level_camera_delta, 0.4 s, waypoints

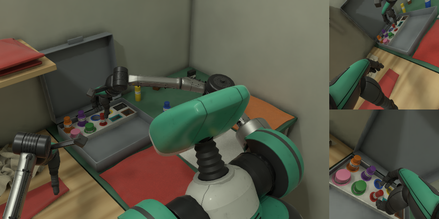R -234 706 1016, -6 100 5, -66 -8 75, 38, tips 15 21 124, 24 73 125, 6 73 125, -10 40 66, -22 39 59. L -298 658 644, 0 100 -1, 28 -1 -96, 96, tips 15 12 123, 21 -106 124, 4 -106 125, -13 -107 122, -28 -104 102. Base. Camera 789, 0 56 83, 100 0 0

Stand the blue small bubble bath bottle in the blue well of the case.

R554467518496503502501t500500500i500500500m500500500r500500500l501500499 L500500500 B500500500
